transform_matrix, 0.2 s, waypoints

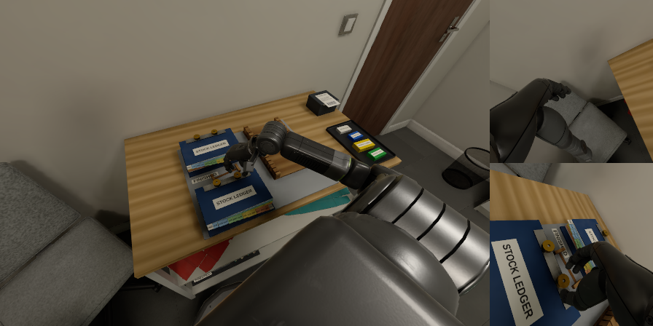R 406 -293 102, 0 0 -100, 91 41 0, 36, tips 13 22 124, 24 73 126, 5 73 125, -10 40 63, -22 39 57. L 525 173 441, 0 0 -100, -100 0 0, 96, tips 15 12 123, 21 -106 124, 4 -106 125, -13 -107 122, -28 -104 102. Base. Head -38 50. Camera 53 -48 663, 50 -40 -77, -62 -79 0
right matrix: -0.407 0.913 -0.002 0.406 0.913 0.407 -0.003 -0.293 -0.002 -0.003 -1.000 0.102; gripper: 0.036; thumb: 0.013 0.022 0.124; index: 0.024 0.073 0.126; middle: 0.005 0.073 0.125; ring: -0.010 0.040 0.063; little: -0.022 0.039 0.057
left matrix: 0.001 -1.000 0.000 0.525 -1.000 -0.001 0.000 0.173 0.000 0.000 -1.000 0.441; gripper: 0.096; thumb: 0.015 0.012 0.123; index: 0.021 -0.106 0.124; middle: 0.004 -0.106 0.125; ring: -0.013 -0.107 0.122; little: -0.028 -0.104 0.102
base: 0.000 0.000 0.000
head: -0.664 0.873

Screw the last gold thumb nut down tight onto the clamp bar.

right matrix: -0.435 0.901 -0.002 0.407 0.901 0.435 -0.002 -0.297 -0.001 -0.003 -1.000 0.131; thumb: 0.015 0.022 0.124; index: 0.023 0.073 0.125; middle: 0.006 0.072 0.126; ring: -0.010 0.040 0.065; little: -0.022 0.039 0.058
left matrix: 0.001 -1.000 -0.001 0.525 -1.000 -0.001 0.000 0.173 0.000 0.001 -1.000 0.441
